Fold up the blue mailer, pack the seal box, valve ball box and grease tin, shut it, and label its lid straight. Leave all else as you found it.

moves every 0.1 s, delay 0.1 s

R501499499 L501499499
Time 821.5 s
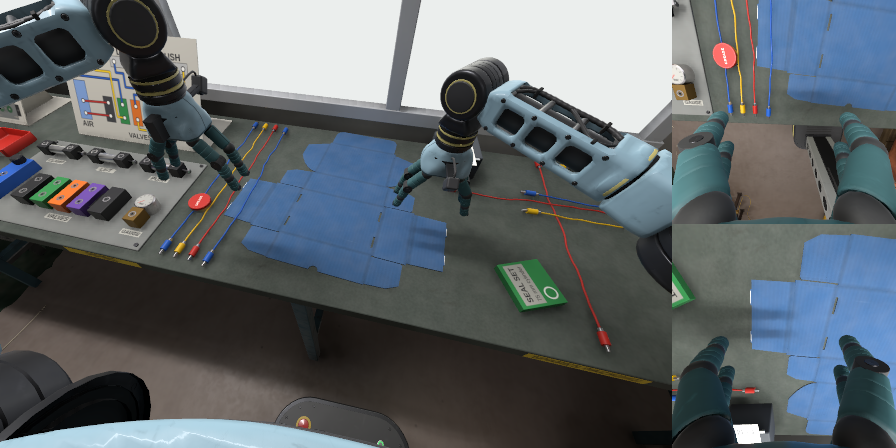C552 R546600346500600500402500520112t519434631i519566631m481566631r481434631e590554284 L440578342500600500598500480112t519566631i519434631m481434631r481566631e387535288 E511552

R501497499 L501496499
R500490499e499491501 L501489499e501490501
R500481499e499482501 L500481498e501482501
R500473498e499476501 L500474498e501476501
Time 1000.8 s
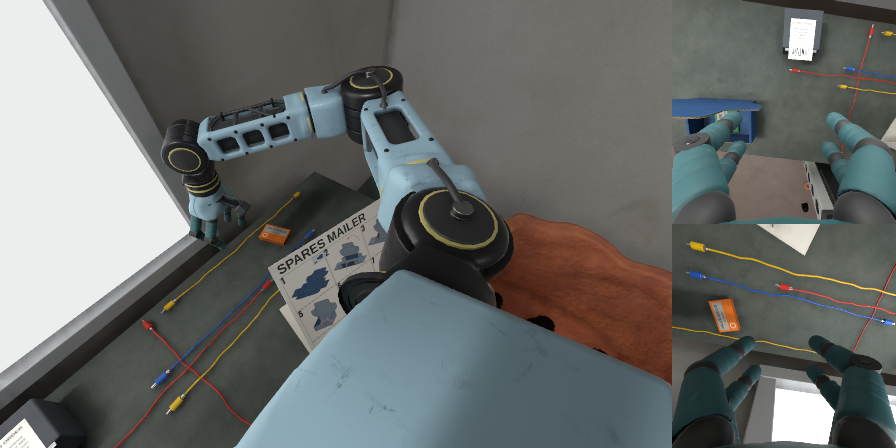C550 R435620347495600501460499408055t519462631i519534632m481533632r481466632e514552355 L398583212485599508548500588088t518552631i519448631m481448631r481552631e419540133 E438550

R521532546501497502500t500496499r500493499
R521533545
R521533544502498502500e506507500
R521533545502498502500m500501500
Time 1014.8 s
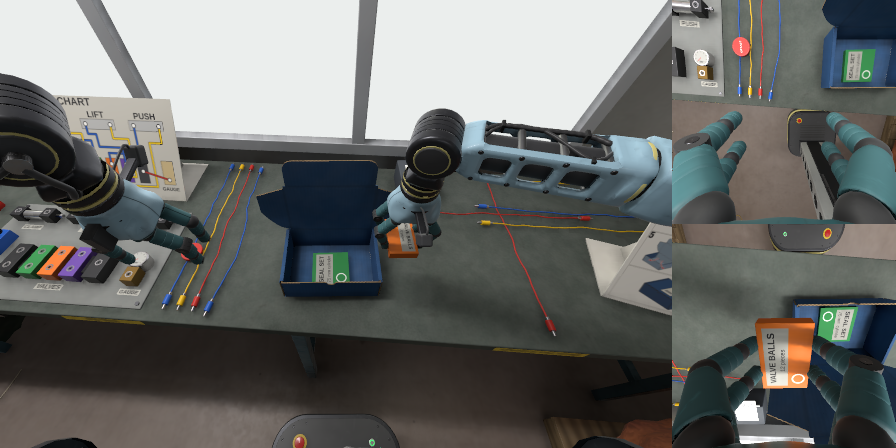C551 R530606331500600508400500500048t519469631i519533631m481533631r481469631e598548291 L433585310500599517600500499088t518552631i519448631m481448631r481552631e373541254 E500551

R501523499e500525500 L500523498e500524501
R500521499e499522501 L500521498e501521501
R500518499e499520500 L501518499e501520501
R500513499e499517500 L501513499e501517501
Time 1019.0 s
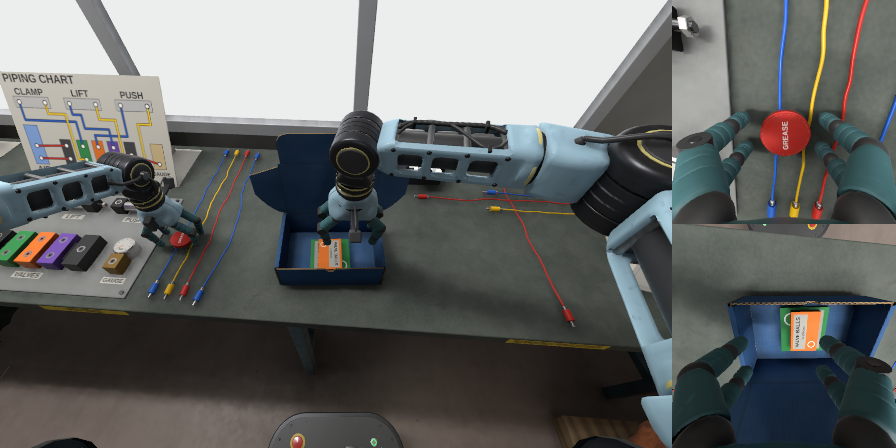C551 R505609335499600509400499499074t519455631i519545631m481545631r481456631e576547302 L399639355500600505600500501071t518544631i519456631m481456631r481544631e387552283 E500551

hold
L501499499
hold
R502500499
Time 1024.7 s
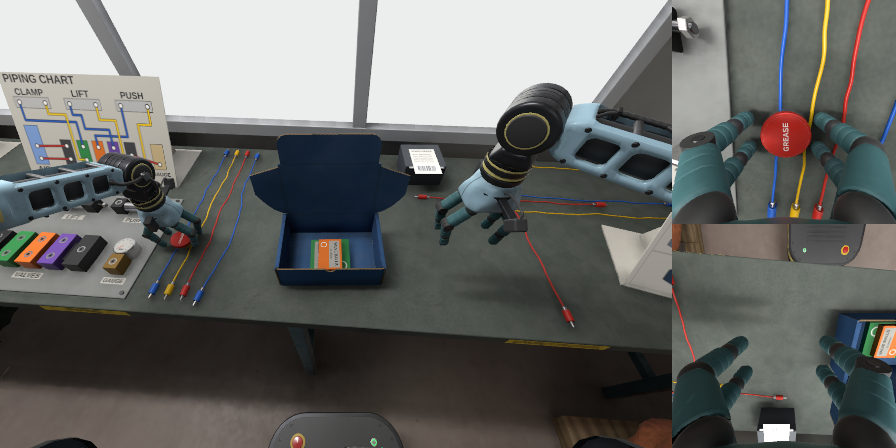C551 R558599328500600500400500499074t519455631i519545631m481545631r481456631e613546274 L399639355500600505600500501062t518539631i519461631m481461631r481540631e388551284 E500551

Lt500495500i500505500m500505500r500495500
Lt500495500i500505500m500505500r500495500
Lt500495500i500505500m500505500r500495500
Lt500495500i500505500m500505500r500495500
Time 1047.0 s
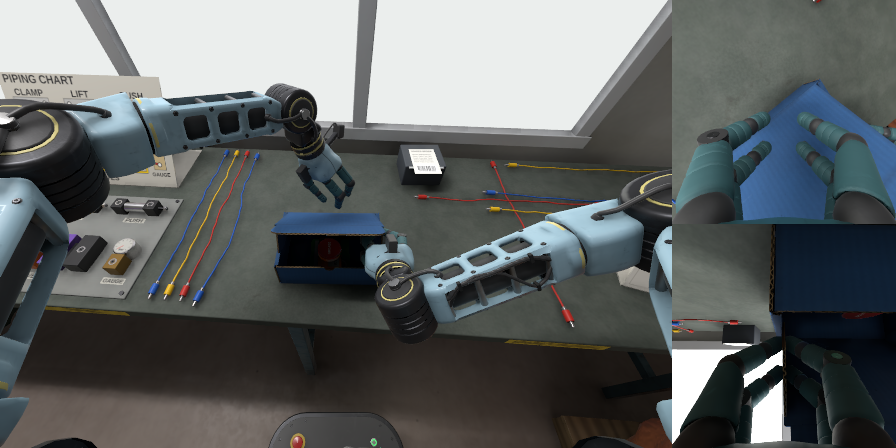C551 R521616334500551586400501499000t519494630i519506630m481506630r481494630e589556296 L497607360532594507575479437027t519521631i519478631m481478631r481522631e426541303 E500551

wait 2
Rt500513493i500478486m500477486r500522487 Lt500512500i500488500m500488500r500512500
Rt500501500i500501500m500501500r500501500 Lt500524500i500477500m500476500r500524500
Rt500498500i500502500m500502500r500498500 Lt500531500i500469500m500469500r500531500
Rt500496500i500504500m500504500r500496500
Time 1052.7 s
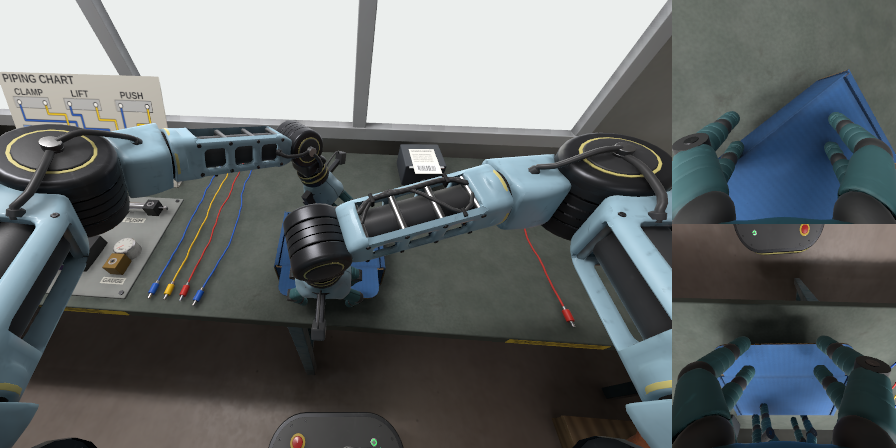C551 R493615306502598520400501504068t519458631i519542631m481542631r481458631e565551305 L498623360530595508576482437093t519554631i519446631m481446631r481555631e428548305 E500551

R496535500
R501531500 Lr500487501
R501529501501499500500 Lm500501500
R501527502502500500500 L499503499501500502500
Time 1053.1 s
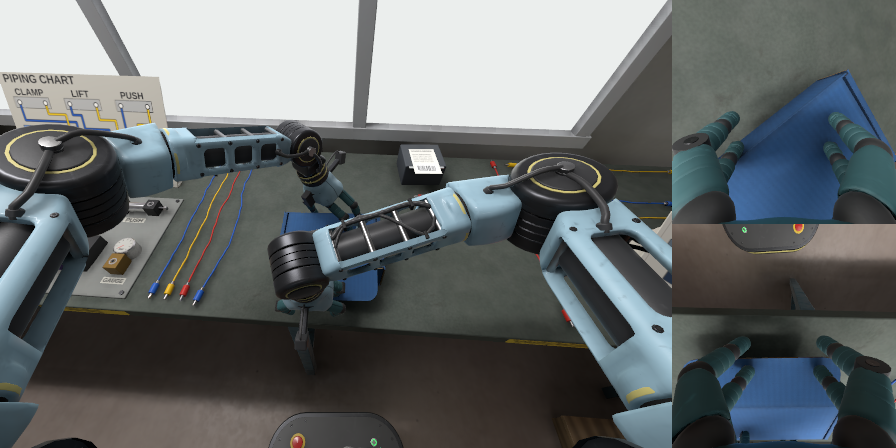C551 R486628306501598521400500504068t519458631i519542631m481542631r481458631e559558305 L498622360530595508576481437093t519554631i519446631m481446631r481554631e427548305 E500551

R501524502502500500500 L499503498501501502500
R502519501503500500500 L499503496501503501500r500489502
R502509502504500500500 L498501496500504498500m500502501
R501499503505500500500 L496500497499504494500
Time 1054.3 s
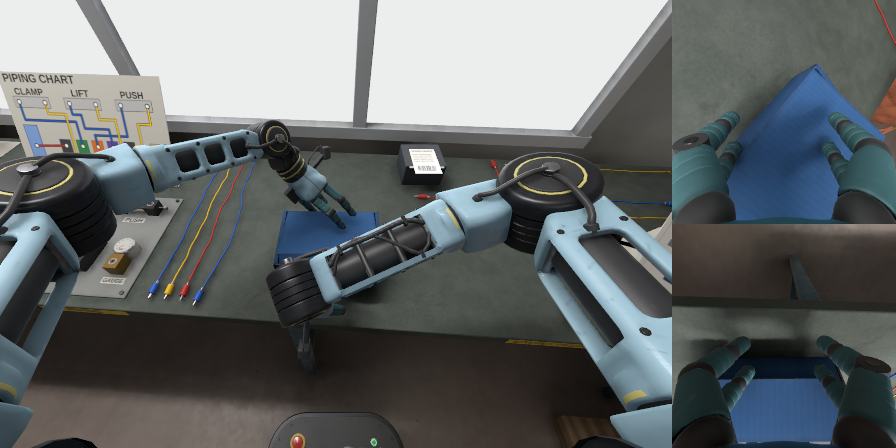C551 R487630309501593536400500503068t519458631i519542631m481543632r481458631e557557305 L495619358555584495558458430093t519554631i519446631m481443631r481553631e419557302 E500551

R502481514495501500500 L494496498494506487500m500508502r500501500
R502481514489501500500m500499499 L496498498495504491500m500508501
R502482514485500501500r500499499 L498499498497502495500m500508501
R502486515484500501500 Lm500509501
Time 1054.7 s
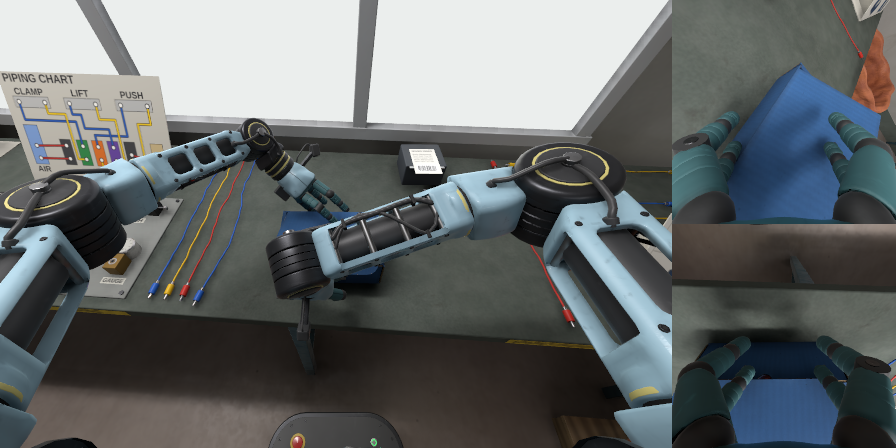C551 R487624312501594533400500503068t519458631i519542631m481543631r481458631e560554305 L493617358566574485545446429093t519554631i519446631m481443631r481554631e419562301 E500551

R502491515486500501500m500499500
R502494515489501501500r500499500
R502496513493501500500 L501502496501500501500r500497501
R502498511 L501503497502499503500
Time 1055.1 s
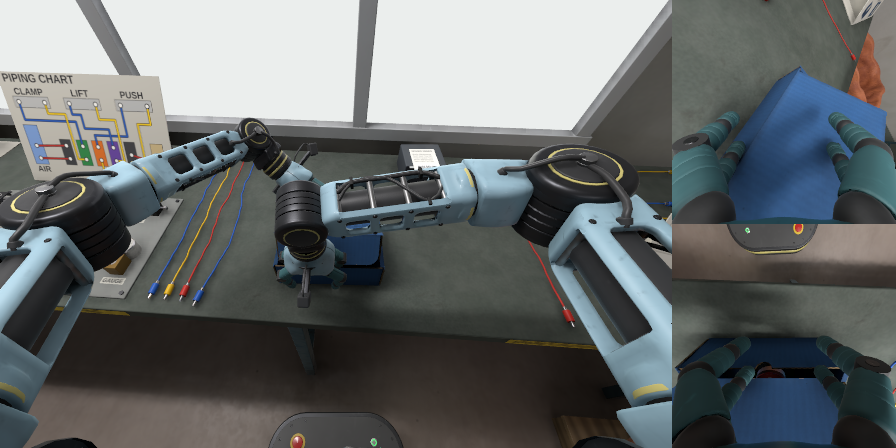C551 R487620317500599515400500503068t519458631i519542631m481543631r481458631e562554304 L493617358568571483542442430093t519554631i519446631m481447631r481557630e419563301 E500551

R502501506m500499500 L504504497504497507500m500503500r500494501
R502503501 L506505497506494511500m500502500
R501504497503500501500 L508506497507492515500m500501500r500493502e499481502
R501503494504500501500 L508506497507492516500m500500501r500493502e503480503
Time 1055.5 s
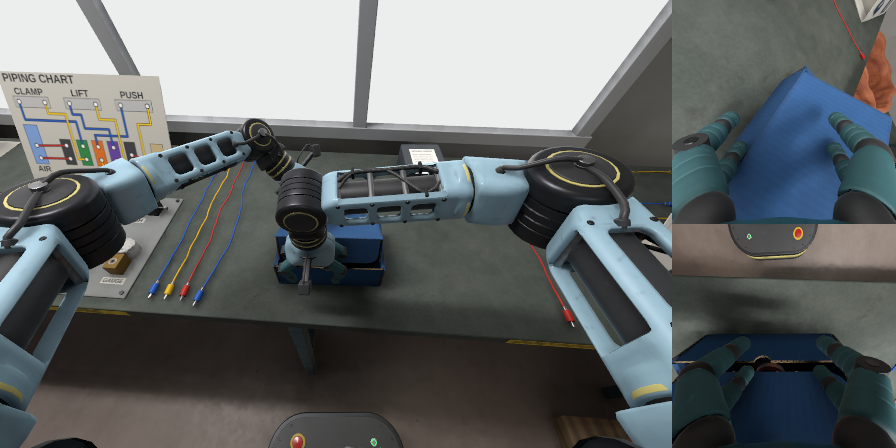C551 R487620320501599510400500504068t519458631i519542631m481542631r481457631e562555304 L494618358564576487548447430093t519554631i519446631m481449631r481557630e418561302 E500551

R501498486506500500500 L508506498506493514500m500499500e508481504
R501494479505500500500 L506506498504495512500r500493501
R501494482504500500500 L504504499503497508500
Rm500501500r500501500 Lm500499500r500495501
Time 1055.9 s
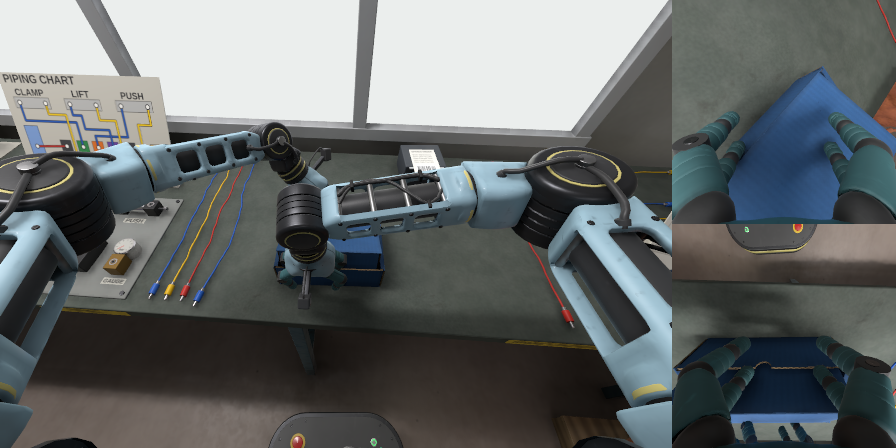C551 R487621316500599516400500504068t519458631i519542631m481542631r481457631e562555304 L496620358551586497562462432093t519554631i519446631m481447631r481554631e420555303 E500551

R500499497
Lr500497501
hold
hold
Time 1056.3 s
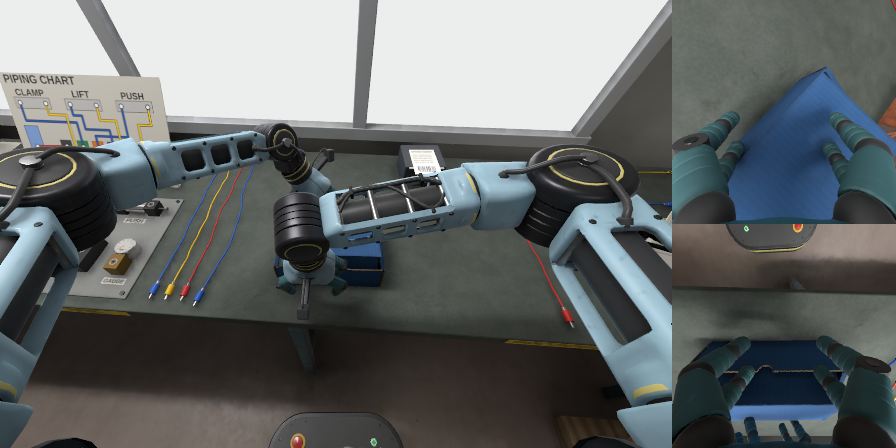C551 R487620314500598518400500504068t519458631i519542631m481542631r481458631e562554305 L496621358548588499564464432093t519554631i519446631m481446631r481554631e421554303 E500551

Lm500499500r500497501
R502499499
hold
Lr500498501
R501500499
hold
Lr500498500
hold
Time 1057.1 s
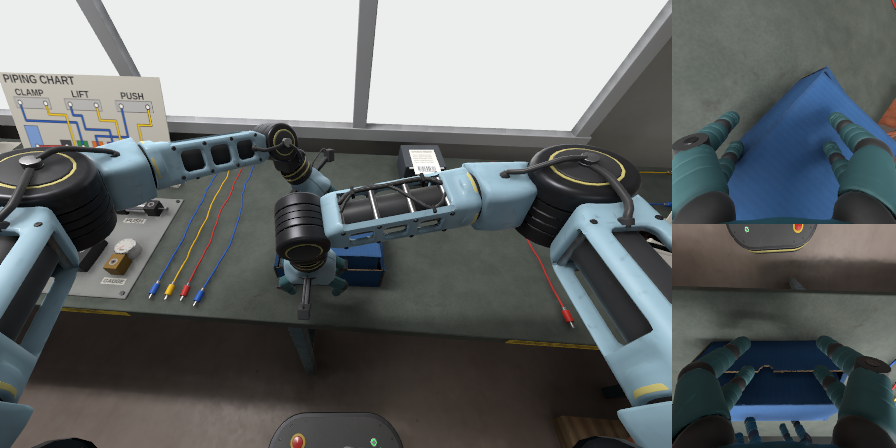C551 R487620313500598518400500504068t519458631i519542631m481542631r481458631e563554305 L496621358548588499564464432093t519554631i519446631m481445631r481554632e421554303 E500551

R502493492t500513500i500488500m500488500r500512500 L502502499501498503500
R505482479 L504504500503496508500r500499500
R517475474499500500500t500512500i500488500m500488500r500512500e516486498 L506507501504495514500e509493502
R535478481497499500500t500512500i500488500m500488500r500512500e534486495 L507508501506494517500e526486505
R550484491496499500500t500511500i500488500m500488500r500512500 L506507501506494516500
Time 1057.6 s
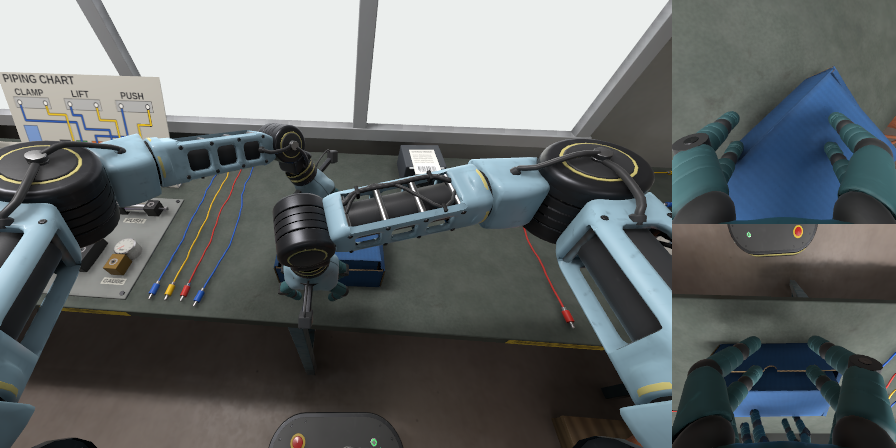C551 R489615308500598518400499504046t519470631i519531631m481532631r481468631e565552304 L497622359541591502569471433093t519554631i519446631m481445631r481555631e424552304 E500551

R557487498496499500500t500503500i500494499m500494499r500506499 L505505502506496512500
R560488500496500499500t500513496i500479493m500479493r500521493 L503503501504498507500
R559489500495500499500t500503499i500495499m500495499r500505499 L501502500r500496501
R559489500495500499500t500513496i500481493m500480493r500519493 L498496501501500501500
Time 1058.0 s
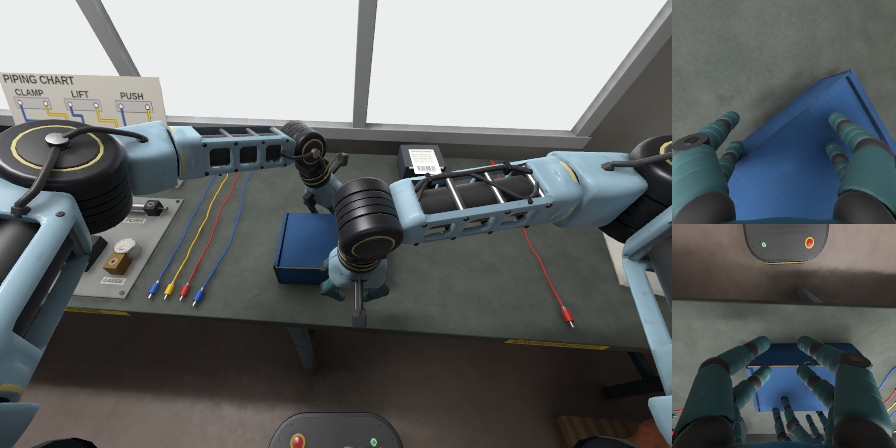C551 R508609306499599513400499503023t519480630i519519630m481519630r481481630e584549299 L498623360527596509575485436093t519554631i519446631m481445631r481556630e429547305 E500551

R560489500496499499500t500496502i500507503m500506503r500494503 L495483503499500498500r500495502
R560489500496499499500 L489472501498499497500
R559488499496499499500t500493503 L481469494497497497500r500500501
R559488499496500498500 L472476482496494500500r500502500
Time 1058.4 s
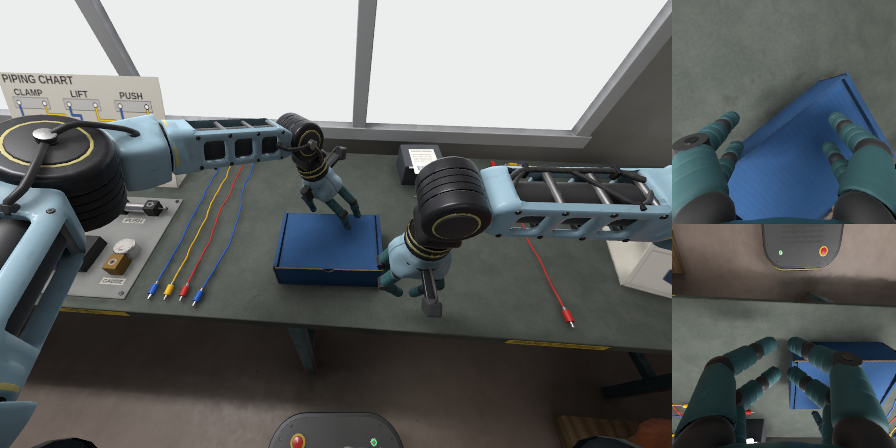C551 R529605306499600508400498502015t519483630i519514629m481514629r481486629e604548284 L496619360528596508575483436093t519554631i519446631m481445631r481552632e427545304 E500551

R559488499495500498500 L463483471496490503500r500502499
R559489500495500499500 L458489464496488505500
R559489500496499499500 L455492460496486505500r500501499
R548491499497499499500 L455493459496486506500
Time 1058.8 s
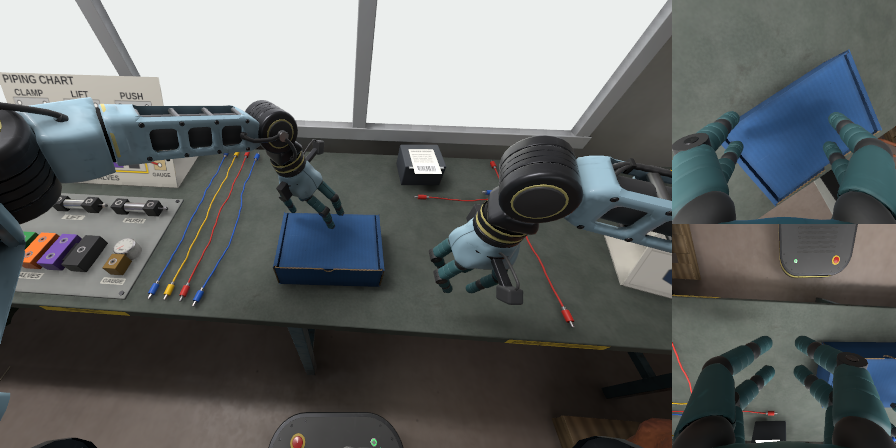C551 R551601306499600503400499501023t519480631i519519631m481519631r481481631e618549266 L484612352525597507582483445093t519554631i519446631m481445631r481554631e414538299 E500551

R528494499 L454494458495486506500e464483474
L454494458495486506500
L454494459495485506500
L454494459495485506500
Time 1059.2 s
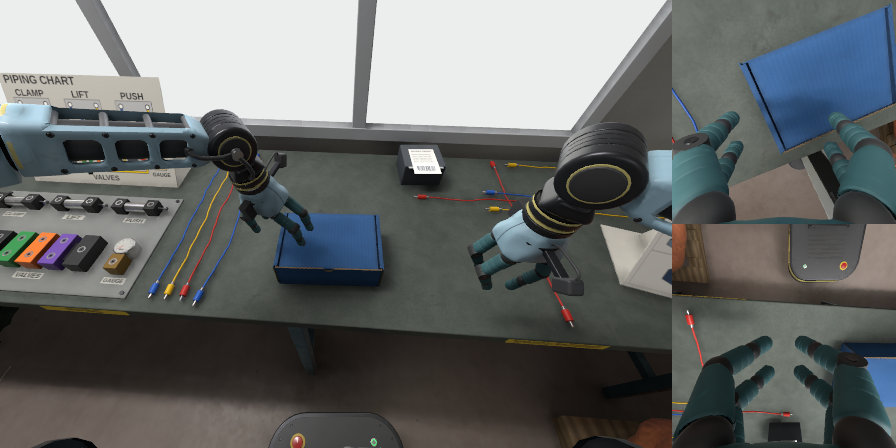C551 R563599306499600500400499500023t519480631i519519631m481519631r481481631e622550256 L468609337517598507591487461093t519554631i519446631m481445631r481555631e399532290 E500551

L455493458495486507500e465505466
L455493458495486507500
L455493458495486507500e467517462
L455494459495485507500e468521459
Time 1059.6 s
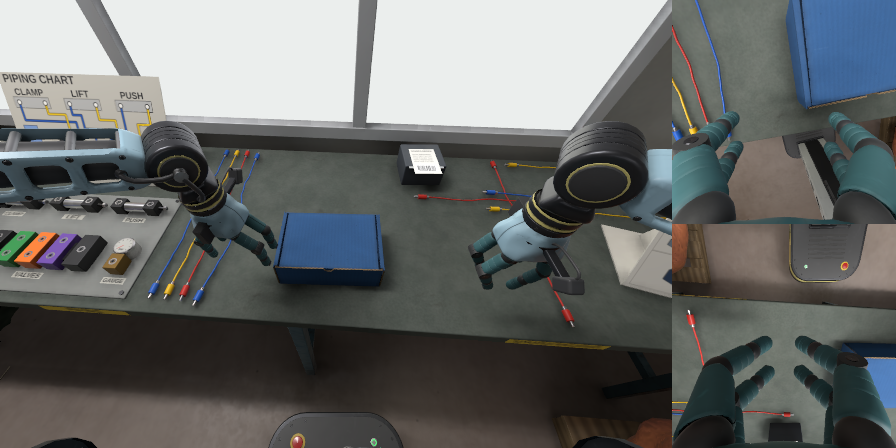C551 R564599306499600500400499500023t519480631i519519631m481519631r481481631e622550256 L451606323509599506598492479093t519554631i519446631m481445631r481555631e386532277 E500551

L455494459495485507500
L463495467495488506500
L478497480
hold
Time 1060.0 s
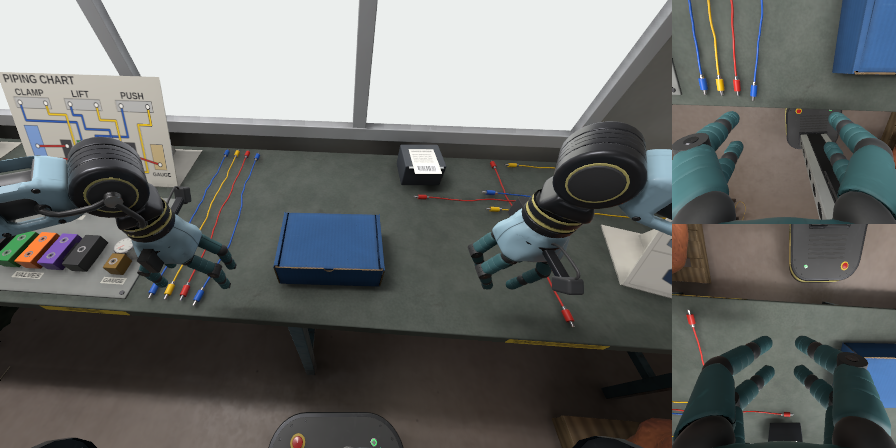C551 R564599306499600500400499500023t519480631i519519631m481519631r481481631e622550257 L436604309502600502600498497093t519554631i519445631m481445631r481555631e375540261 E500551

hold
hold
hold
R500501507504507503500
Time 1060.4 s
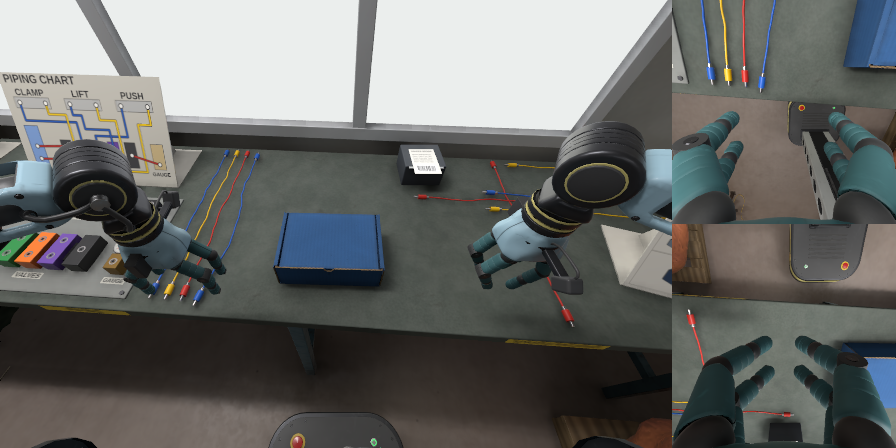C551 R564599306500600500400500500023t519480631i519519631m481519631r481481631e622550257 L433604307500600500600500499093t519554631i519446631m481445631r481555631e374541259 E500551

R500503516507513507500
R501505523509517509500
R501505525510517510500
R500505525511517510500
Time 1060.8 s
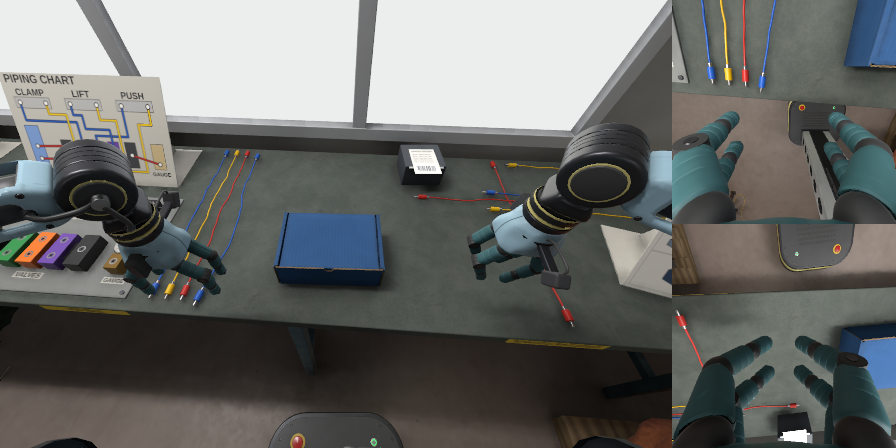C551 R564600310495600505401494510023t519480631i519519631m481519631r481481631e623550255 L433604307500600500600500499093t519554631i519445631m481445631r481555631e374541259 E500551

R500504524511517510500
R500504524511518510500
R500505524511518511500
R500505524512518511500
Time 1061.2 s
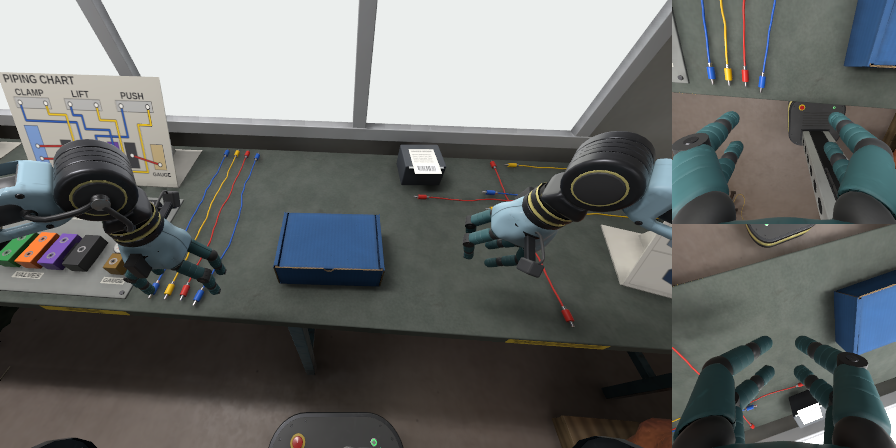C551 R563602321485596522408478532023t519480631i519519631m481519631r481481631e623551252 L433604307500600500600500499093t519554631i519446631m481445631r481555631e374541259 E500551

R500505524512518510500
R500505524511518510500
R500505524511518510500
R499505524511518510500
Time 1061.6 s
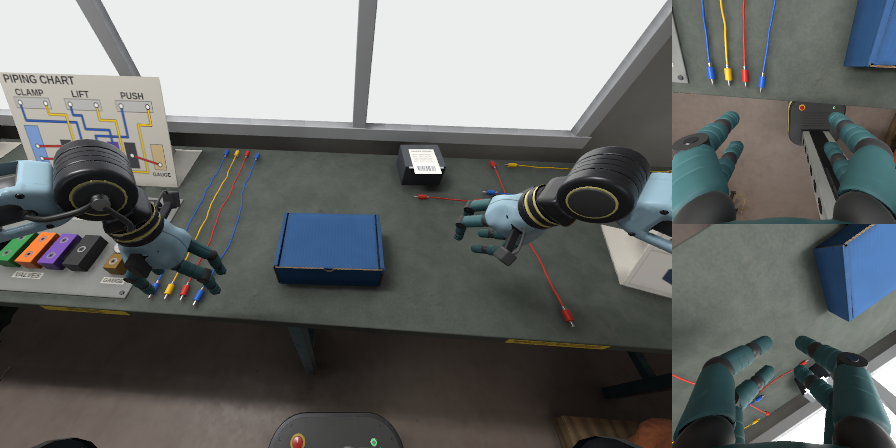C551 R563604331480590539421462548023t519480631i519519631m481519631r481481631e623552251 L433604307500600500600500499093t519554631i519445631m481445631r481555631e374541259 E500551

R499505524511518510500
R499505524511517510500
R499505524511517510500e499502507
R499505524511517510500e499501509
